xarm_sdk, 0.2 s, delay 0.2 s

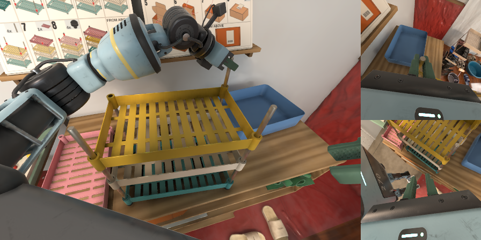R 297 -147 458, 15 55 -82, 96 -27 0, 24. L 634 -18 407, 49 -67 -56, -81 -59 -1, 11. Base. Head 15 46. Camera 162 21 622, 67 18 -72, 26 -97 0
right.set_servo_cartesian([297.5, -146.9, 458.5, -179.8, -34.8, 74.1])
right.set_gripper_position(183)
left.set_servo_cartesian([634.1, -18.3, 406.7, -179.5, -55.9, -54.5])
left.set_gripper_position(83)
base.move(0.0, 0.0, 0.0)
head.move(14.9, 45.9)

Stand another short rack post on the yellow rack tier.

right.set_servo_cartesian([297.2, -146.9, 458.7, -179.9, -34.8, 74.1])
left.set_servo_cartesian([634.1, -18.3, 399.3, -179.4, -55.9, -54.5])
left.set_gripper_position(0)
